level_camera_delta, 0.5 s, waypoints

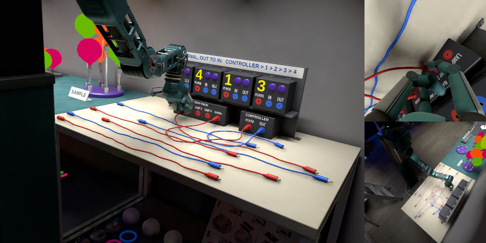R 27 336 1222, 33 83 45, 49 -56 67, 21, tips 0 30 107, 11 7 150, -11 7 150. Base. Camera 367, 2 29 96, 100 -8 0

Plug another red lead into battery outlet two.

R507499510499500501501t500500500i477487483m523487483 B500500500
